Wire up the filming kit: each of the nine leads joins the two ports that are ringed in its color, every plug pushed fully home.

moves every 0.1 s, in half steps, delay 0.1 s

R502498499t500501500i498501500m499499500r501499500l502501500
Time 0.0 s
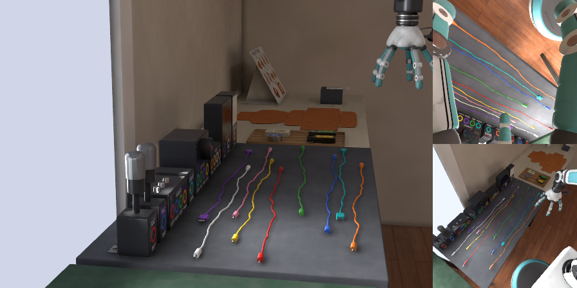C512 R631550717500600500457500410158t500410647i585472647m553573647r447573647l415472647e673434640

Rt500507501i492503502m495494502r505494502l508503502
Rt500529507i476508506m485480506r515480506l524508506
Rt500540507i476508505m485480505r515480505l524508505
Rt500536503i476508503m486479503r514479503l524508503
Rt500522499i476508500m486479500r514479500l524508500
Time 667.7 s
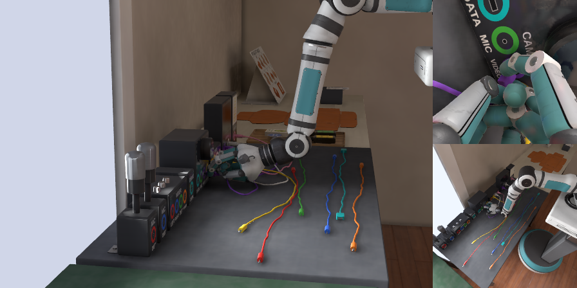C512 R499614702408537515504471595027t500524614i511490641m502518643r519486593l524508572e584493701

hold
hold
Ri510498499m507507499
Ri510499499m508506499
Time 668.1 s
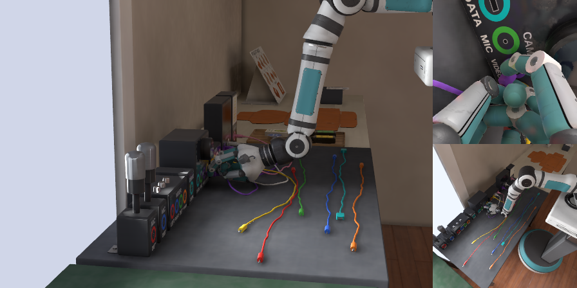C512 R499614702408537515504470595028t500524614i511490641m502518643r519487594l524508572e584493701

Ri511500499m510505499
Ri511498499m510507500
Ri507499503m506503502
Ri506501505m502500503
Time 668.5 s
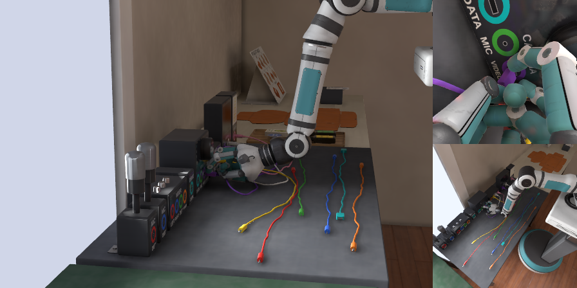C512 R499614702408537515503470595035t500524614i523488639m514525642r519487594l524508572e584493701

Ri501505504m499498503
Ri500507504
Ri500508503
R501496504498500500500i502507503m499499500
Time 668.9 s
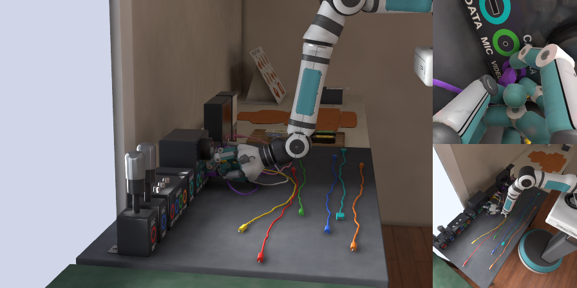C512 R499614702408537515503470595034t500523615i524491645m514524645r519486593l524508572e584493701

Ri504505501
Ri506501499
R500496502i509497498
R508494500497500494500i509494498
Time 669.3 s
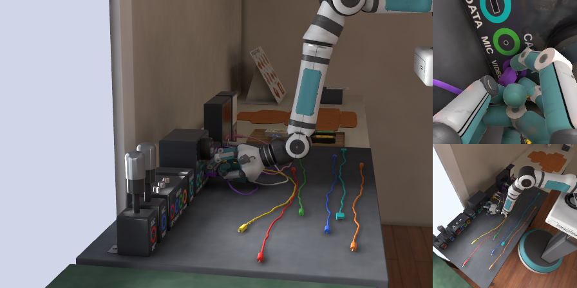C512 R499614702408537514503470595033t500523614i523492644m513524645r519486593l524508572e584493701

R516492497496500489500i508493498
R524492496496500480500i508493499
R528496497495500474500i505497501
R528496497494500471500i498503503m501499500
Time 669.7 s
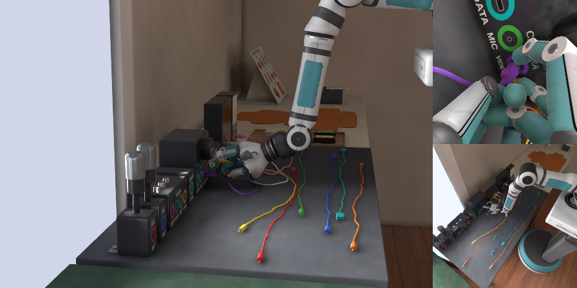C512 R503613701414549513499473596034t500524614i532484642m513524645r519486593l524508572e586485701

R526494499494500471500i493507503m501498501
R522496500494500471500i493507502m502498501
R516498501497500472500i495504501
R512498500498500478500i498502501
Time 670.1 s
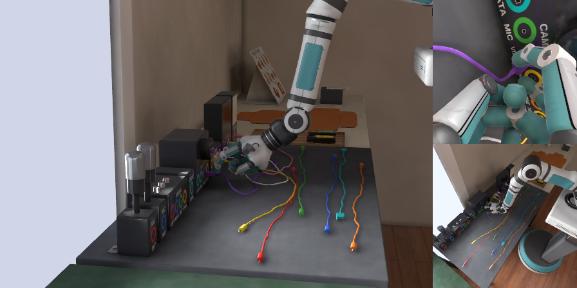C512 R508614701424565511494476597033t500523616i527490646m515522646r519486593l524508572e587477702

R508498499497500484500
R506498499498500490500
hold
hold
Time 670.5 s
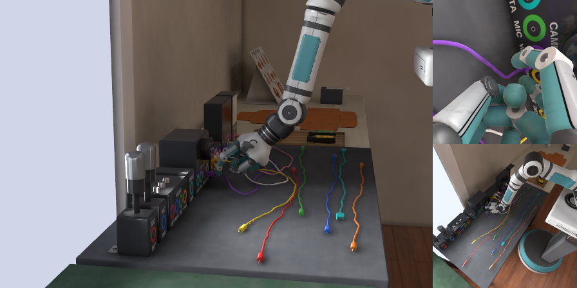C512 R509614700432572510492478597033t500523614i526492646m516522646r519486593l524508572e588474703

hold
R497512507
R496522511
R498518511
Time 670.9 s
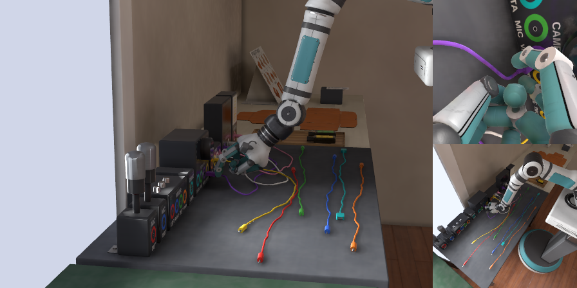C512 R508617701432572510492478597033t500524614i526492646m516522646r519486593l524508572e587476704

hold
hold
hold
Ri490503501m494492501
hold
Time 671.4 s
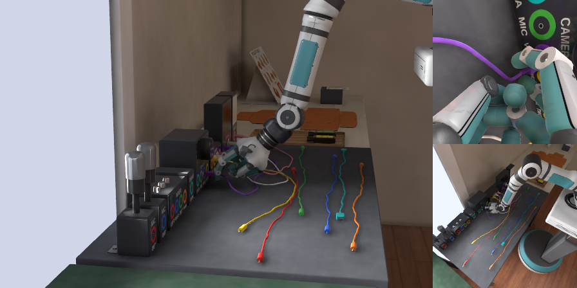C512 R508617702432572510492478597033t500523614i525492647m515522646r519486593l524508572e587477704

Ri490504499m494491500
Ri494502499
hold
hold
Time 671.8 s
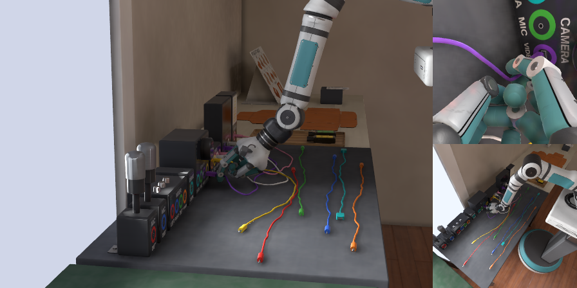C512 R508617702432572510492478597025t500524614i515495647m509512647r519486593l524508572e587477704

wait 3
R502492498499504504500
R501488496500508508500
R500486498502506510500
R494488499502502510500
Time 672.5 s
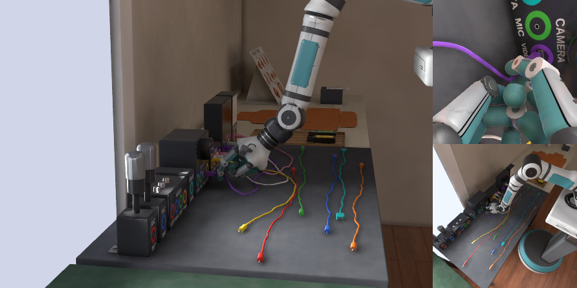C512 R508616701430570512495479598025t500524614i514495647m509512647r519486593l524508572e587477703

R492490501501500508500
R491494504i500501500
R494496503501500504500
R496496503500500502500i501503500
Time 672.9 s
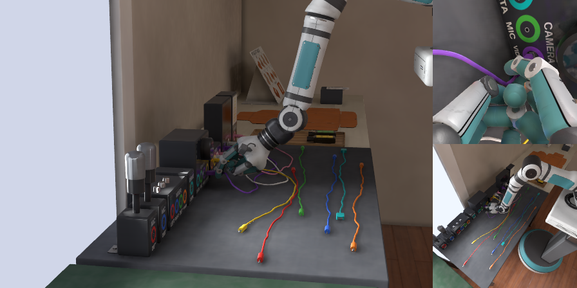C512 R506615701427567514497477597024t500524614i512495646m507511646r519486593l524508572e587477702

Ri504504501m505501502
R498498502i506504502m508501503
Ri508504503m510502504
Ri509504503m512502504
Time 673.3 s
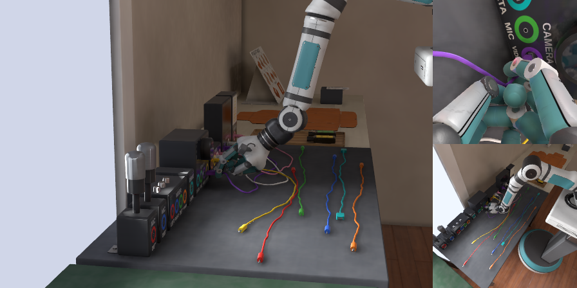C512 R506615701426566514497477597024t500524614i512496646m506511646r519486593l524508572e587478702

hold
R491496504
R484496503
R480496504500500502500
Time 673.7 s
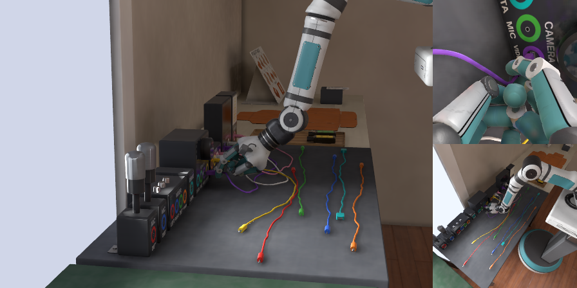C512 R507615701426566514497477597025t500524614i514496647m508511647r519486593l524508572e587478702

R479496506i500499500m500501500
R481496506i501500501m502502500
R485496505498500502500i504501503m506504502
Ri511503506m513506505
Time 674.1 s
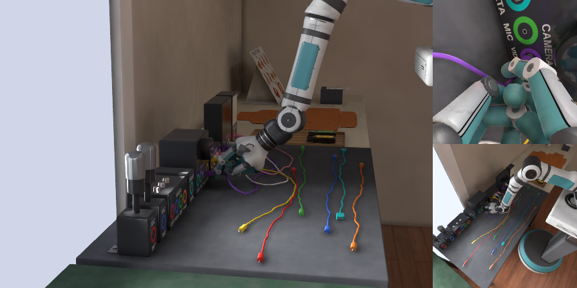C512 R505615701426566514497476597022t500524614i508494644m503509644r519486593l524508572e587479702

Ri519505507m519509507
R490494502500500502500i524506507m524510508
hold
hold
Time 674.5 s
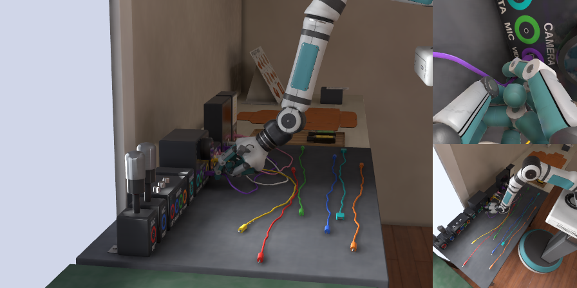C512 R505616701426566514497477597023t500524614i511496646m506510644r519486593l524508572e587479702

R478490504i501500500m501503504
R474490505i498499499m496503503
R476490504499500504500i498500499m495504503
Ri505502502m503508505
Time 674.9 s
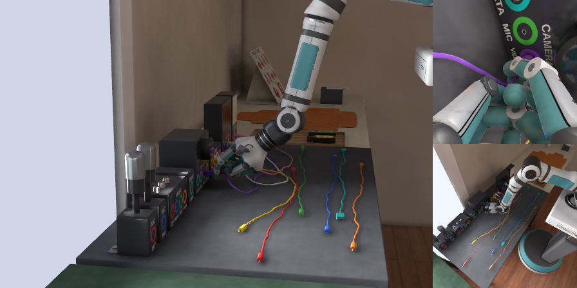C512 R504615702426565514497476597022t500524614i509494645m504509645r519486593l524508572e587479703

R493494503500500502500i514503505m512510507
Ri522505508m520511508
hold
R494492501
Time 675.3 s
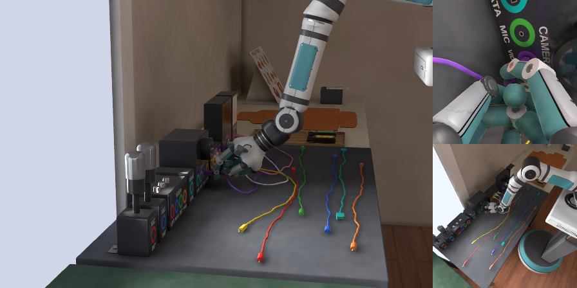C512 R504615702425565514497476597022t500524614i509495644m503510646r519486593l524508572e586479702

R500490500i507500504m508502501
R506490499i508500504m510503500
R510490498i508499504m510503500
R512490498i509499504m511503501
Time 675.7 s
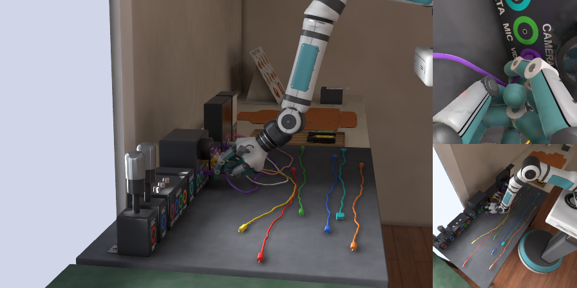C512 R505615701425565514498476597025t500524614i513496647m508511645r519486593l524508572e587479702

Rm508503503
Ri505500501m503500503
hold
Ri504499501m498500500
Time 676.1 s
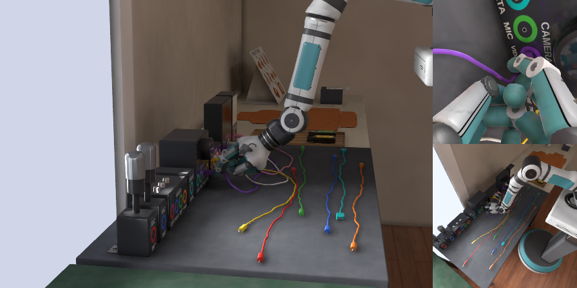C512 R506614701425564514498476597029t500524614i518495649m514515648r519486593l524508572e587478702

R500500502i510497499m507508499
hold
Ri510497499m509506499
Ri514495502m509506499
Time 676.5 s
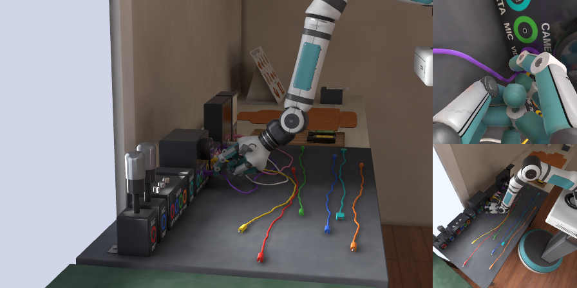C512 R506614701425564514498476597030t500524614i522493647m515517646r519486593l524508572e587478702

Ri509497502m512508500
Ri502499502m514512502
Ri497501501m515516505
Ri497501500m505510504
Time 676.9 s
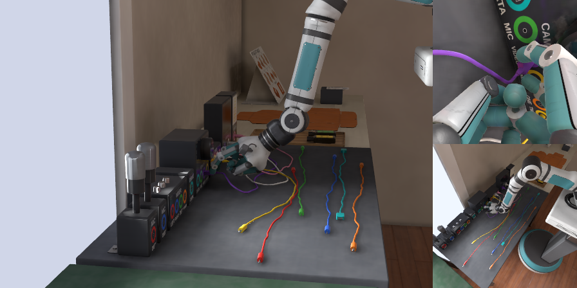C512 R506614701425564514498476597038t500524614i534490649m524524645r519486593l524508572e587478702

Ri499500499m495501502
Ri501499498m490495499
hold
hold
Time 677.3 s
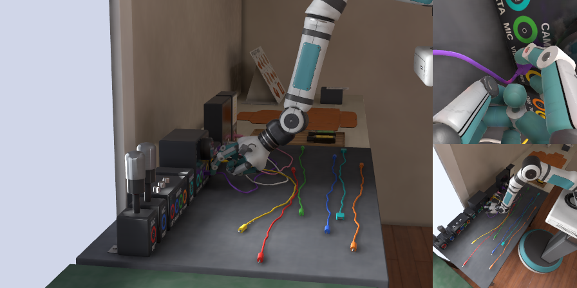C512 R506614701425564514498476597041t500524614i531490648m524530648r519486593l524508572e587478702

R510486500i501499499m498499499
R518472501500500498500
R522464508499500492500
R521466516497500486500
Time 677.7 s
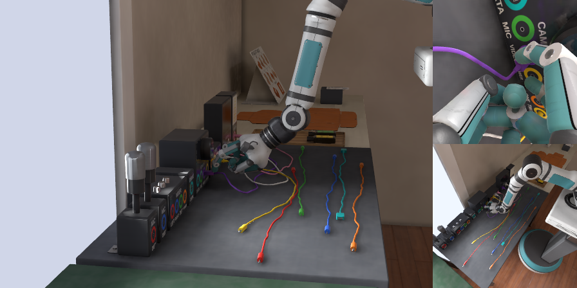C512 R508612701425565514498476597039t500523614i532489647m521528647r519486593l524508572e588475702

R516474519497500484500
R509482515497500486500
R504488509499500492500l497499520
hold
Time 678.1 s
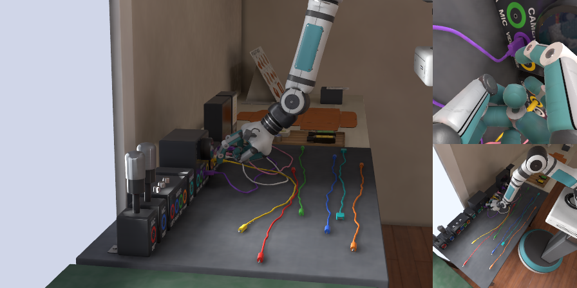C512 R511606704433573512495479598038t500523615i532489647m521528647r519486593l524508572e591466705

hold
hold
Rt500487518i493503500m495493500r491500516
Rt500471529r490502519
Rt500478518r489502518
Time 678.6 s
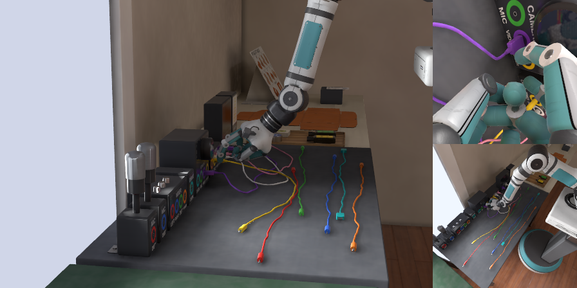C512 R511606704433573512495479598024t500511632i528491647m518524647r515487605l523508581e591466706

Rt500481508r493502513l497499513
Rt500482504r497502509
Rt500481506r499502508l498499505
Rr499502507
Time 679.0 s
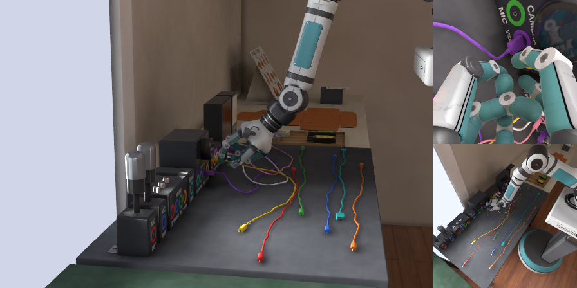C512 R511606704433573512495479598020t500485643i526492647m516521647r507489620l521507592e591466706

Rr499502507
Rt500497501r498502507
Rt500498501r498503506
Rt500497502r499502504
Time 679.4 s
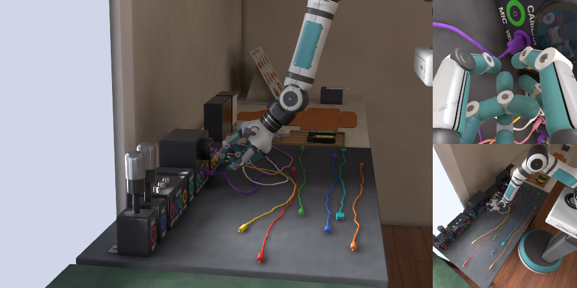C512 R511606704433573512495479598023t500477646i526492647m516521647r505493630l520507593e591466706

hold
R504498499
R506496489500494500500
R509496474500488500500
R512496455498480500500
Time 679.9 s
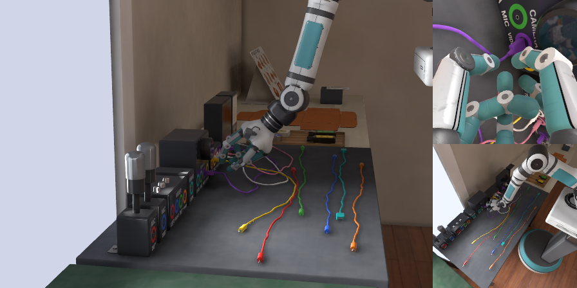C512 R512606702433573511492479597023t500476647i526492647m516521647r505494631l520507593e591465705

R515496440498472500500
R517494430500466500500
R518494425500464500500
R518494425498464500500
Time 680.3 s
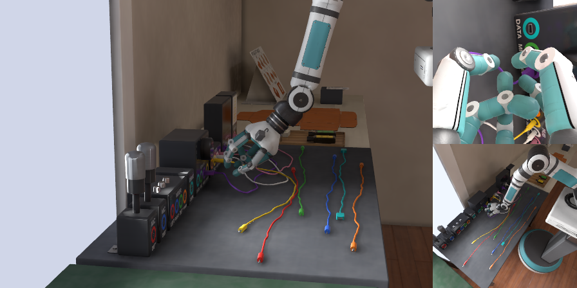C512 R515605686432573494468479592023t500476647i526492647m516521647r505494631l520507593e593464701

R516494424498462502500
R514494424500462502500
R512496424500464500500
R510498425498464500500
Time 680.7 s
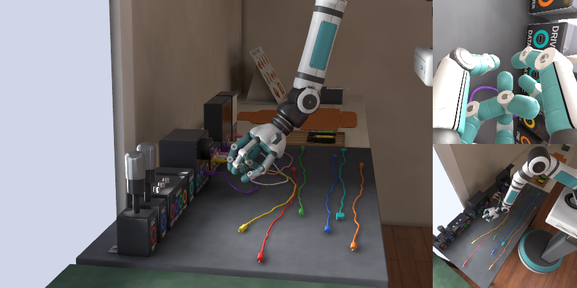C512 R518605669436573476445478580023t500476647i526492647m516521647r505494631l520507593e594464697

R510498425498462500500
R508500423498462500500
R506500424498464500500
R504502424500464500500
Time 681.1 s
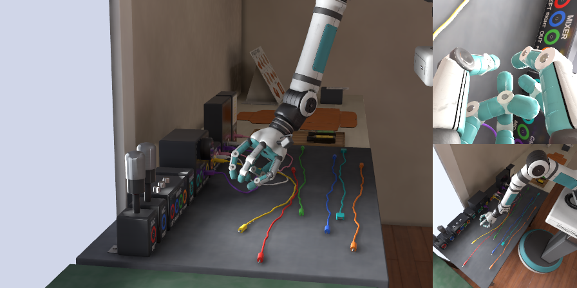C512 R519605651445572458425479562023t500476647i525492647m516521647r505494631l520507593e594467693

R502502424500462500500
R502502424498462500500
R502502424498462500500
R501502429498464500500
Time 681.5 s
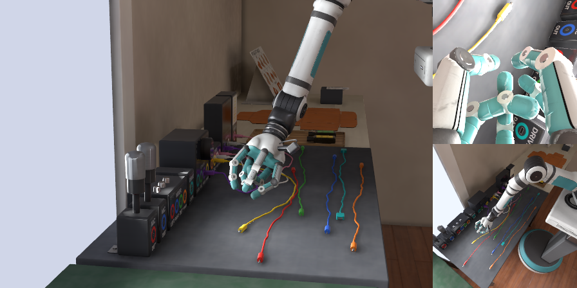C512 R520606636457572446412479542023t500476647i525492647m516521647r505494631l520507593e593471691

R500502435498468500500
R501502449500476500500
R504500467500484500500
R503496483498490500500
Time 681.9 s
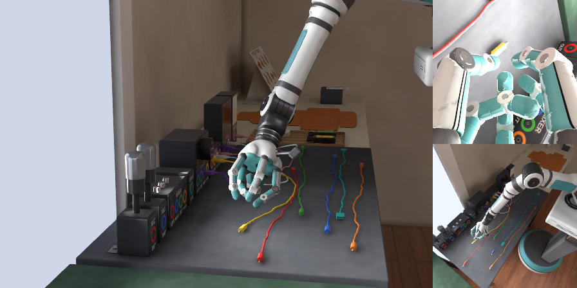C512 R520607622469572438405479522023t500476647i526492647m516521647r505494631l520507593e592479687

hold
R500498502500500500500
hold
hold
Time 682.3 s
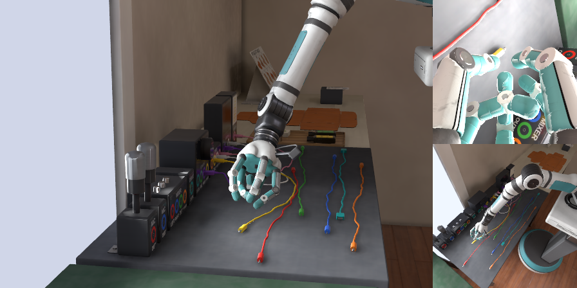C512 R520607621471572437404479521023t500476647i525492647m516521647r505494631l520507593e592479687

Rt500510500r503495491
Rt500523493r507491486
Rt500531481r507490485
Rt500533470r505493486
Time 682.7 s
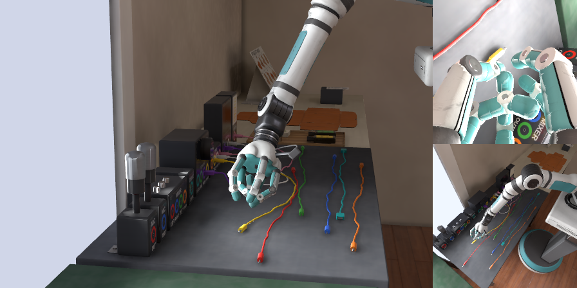C512 R520607621471572437404479521018t500491643i525492647m516521647r509488622l520506593e592479687

Rt500529469r502494488
Rt500524472r500494489
Rt500522468r499493488
Rt500520470r499493488
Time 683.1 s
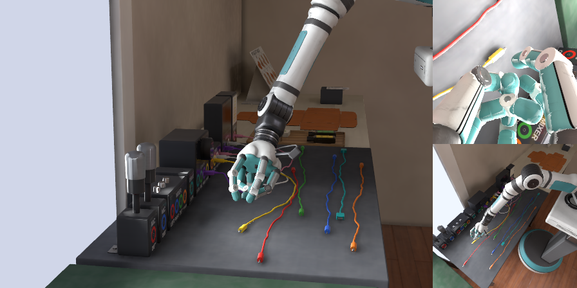C512 R520607621471572437404479521020t500509630i525492647m516521647r514489613l521507587e592479687

Rt500519473r499493487
Rr499493487
Rt500518473r499493487
Rt500518472r499493486
R502500500t500518471r499492486
R501512494498496500500r499492485
R497528486498492502500t500517475
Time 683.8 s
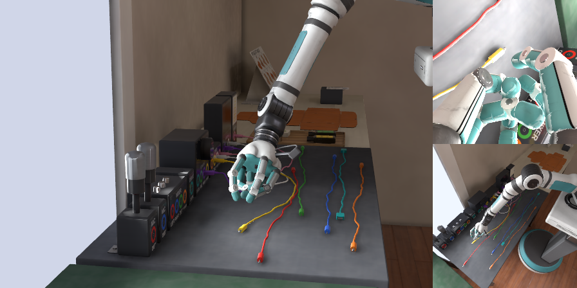C512 R520608621471572437404479521020t500511628i526492647m516521647r514490609l521508585e592481687

R493540483500492502500t500517475r499493485
R492542481500492500500
R495538487498492500500t500517474
R499532492t500517473
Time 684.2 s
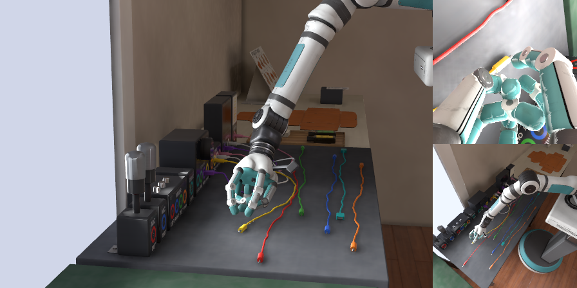C512 R518617617475572435403479514021t500511628i526492647m516521647r514491608l521508584e590492685

R502526498t500516472r498492486
R502520502
R503512504t500516475
R502502502
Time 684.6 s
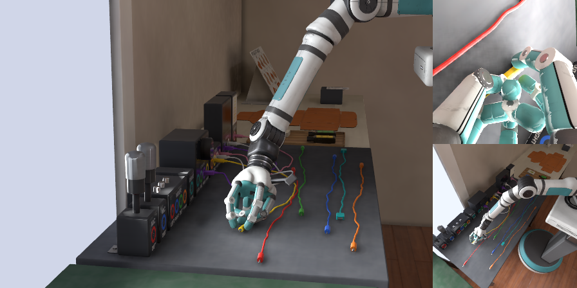C512 R518622616475571434403479514021t500512627i526492647m516521647r514490606l522508583e590497685

hold
hold
Rt500516474i498500500m498498500
Rt500516473i490503500m494492500
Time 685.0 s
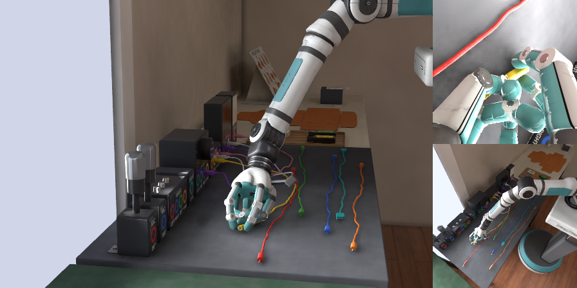C512 R518623616475571434403479514021t500512627i525492647m516521647r514491606l522508583e590497685

Rm494492500
Rt500516476
Ri490504498m495493499
Ri487506495m494490496
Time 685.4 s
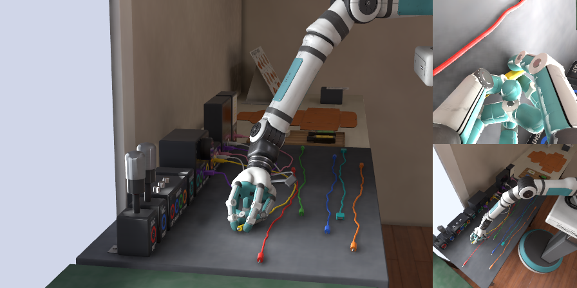C512 R518622616475571434403479514017t500512627i520493648m512517648r514490606l522508582e590497685

Rt500516475i485508493m493488495
Rt500516474i484509491m493486493
Rt500516473i484510490m494484491
Ri487511490m496483490
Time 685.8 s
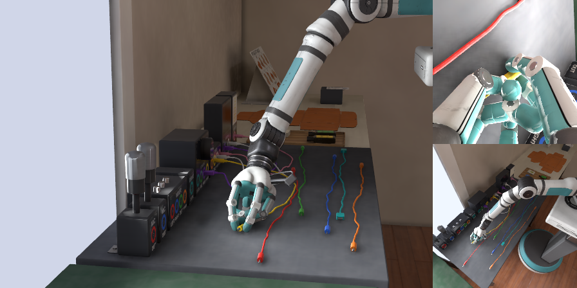C512 R517622615475571434403478514015t500512627i515493648m508515648r514490606l522508582e590497685

Rt500516476i489512491m499484491
Ri492513492m501483491
Ri492514492m502482491
R507502507i492516491m503481491
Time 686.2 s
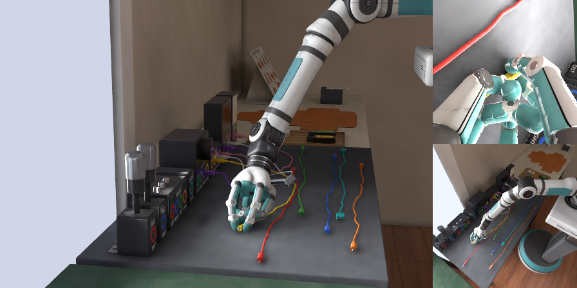C512 R517622615475571434403478514015t500512627i516493647m509515647r514490606l522508582e590497685

R514486508
R524464510504502499500
R538446515504506499500
R553440521504508497500
